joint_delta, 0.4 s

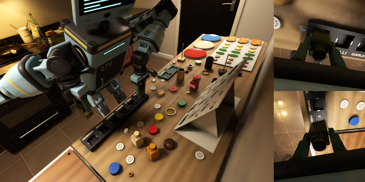R joints 148 82 -95 128 -70 107 -47, 342 -376 1072, 0 1 -100, 100 9 1, 44. L joints 146 3 -119 113 -67 53 93, 353 -28 919, -4 -5 -100, -2 -100 5, 44. Torso joints 410. Base. Camera 805 -542 1479, -53 56 -64, 78 62 -10

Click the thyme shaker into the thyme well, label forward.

R500500500499500500500492 L513464488503474495543491 B500500500
